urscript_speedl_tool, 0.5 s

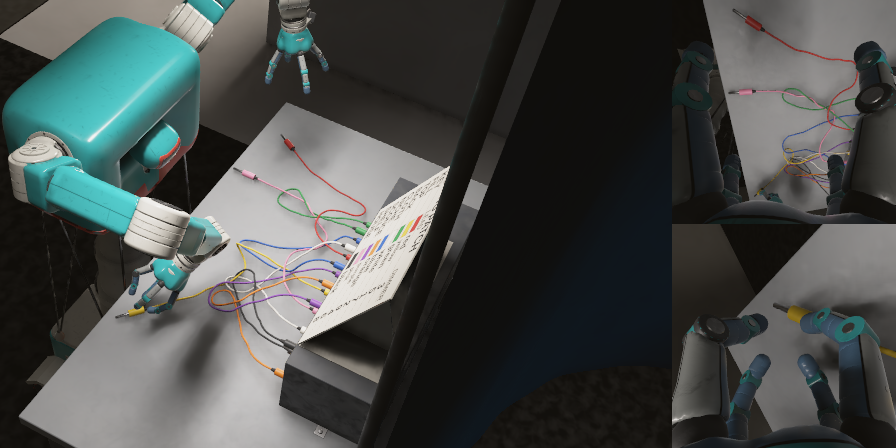R -235 1459 1029, -63 71 -31, 76 50 -42, 40, tips 0 -27 123, 27 0 123, 0 27 123, -26 0 123. L 63 1215 1558, 15 99 -7, 93 -11 35, 126, tips 0 73 123, 73 0 123, 0 -73 123, -73 0 123. Base. Camera 1513, 10 74 66, 99 -13 0

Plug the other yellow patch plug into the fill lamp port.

speedl(in_tool([0.016, 0.012, 0.058, 0.00, 0.00, 0.00]), a=5) # right
rq_move(174) # right
set_thumb([0.000, 0.000, 0.000]) # right
set_index([0.000, 0.000, 0.000]) # right
set_middle([0.000, 0.000, 0.000]) # right
set_ring([0.000, 0.000, 0.000]) # right
speedl(in_tool([0.000, 0.000, 0.000, 0.00, 0.00, 0.00]), a=5) # left
rq_move(0) # left
set_thumb([0.000, 0.000, 0.000]) # left
set_index([0.000, 0.000, 0.000]) # left
set_middle([0.000, 0.000, 0.000]) # left
set_ring([0.000, 0.000, 0.000]) # left
set_base([0.000, 0.000, 0.000])
